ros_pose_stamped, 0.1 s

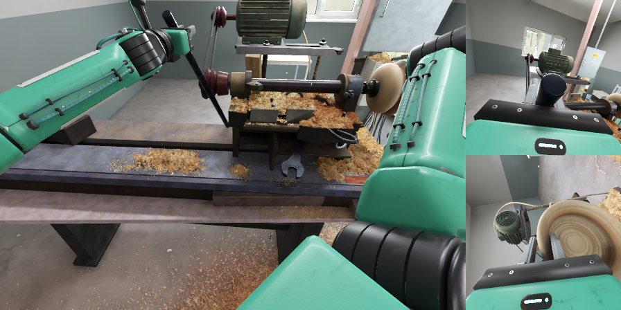R 341 -1001 339, 93 -9 -35, -35 0 -94, 30. L 694 -381 463, 52 -85 8, -85 -52 2, 23. Camera 115 -54 560, 59 -50 -63, -65 -76 0
right_pose: {position: {x: 0.3413, y: -1.0006, z: 0.3391}, orientation: {x: -0.562, y: 0.600, z: -0.429, w: 0.376}}
right_gripper: {position: 0.0297}
left_pose: {position: {x: 0.6944, y: -0.3813, z: 0.4632}, orientation: {x: 0.596, y: -0.324, z: 0.637, w: 0.366}}
left_gripper: {position: 0.0226}

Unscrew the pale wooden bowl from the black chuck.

right_pose: {position: {x: 0.3400, y: -1.0003, z: 0.3362}, orientation: {x: -0.559, y: 0.586, z: -0.449, w: 0.378}}
right_gripper: {position: 0.0000}
left_pose: {position: {x: 0.7000, y: -0.3930, z: 0.4541}, orientation: {x: 0.605, y: -0.330, z: 0.629, w: 0.359}}
left_gripper: {position: 0.0000}
